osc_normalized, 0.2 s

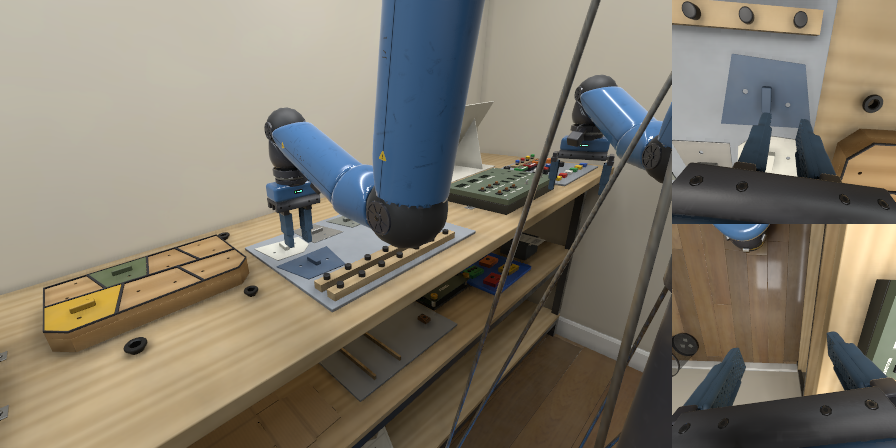R 456 -353 88, 0 0 -100, 74 67 0, 94. L 393 359 73, 0 1 -100, -39 92 1, 30. Base. Camera -266 372 364, 92 -13 -38, -17 -98 -6

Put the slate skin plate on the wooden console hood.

[0.000, 0.000, 0.000, 0.000, 0.000, 0.000, -1.00, -0.002, -0.124, -0.081, 0.001, -0.001, 0.133, 0.36, 0.000, 0.000, 0.000]
